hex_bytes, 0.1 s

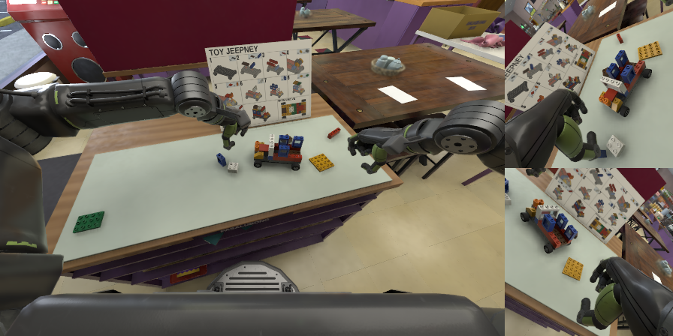R 296 363 305, 1 100 0, -27 0 96, 19, tips 17 23 106, 17 71 107, 6 44 74, -10 40 66, -21 39 60. L -46 359 385, 0 100 1, -52 1 -85, 22, tips 16 -21 106, 17 -73 108, 7 -44 74, -10 -41 65, -21 -40 59. Base. Head 0 52. Camera 477, 0 79 61, 100 0 0

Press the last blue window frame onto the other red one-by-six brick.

800800800800800800CBF8008008008008008008008008008008008008008008007268B08597F37FA8F6C40800800800800800800800800800800800800800800800800800800800800
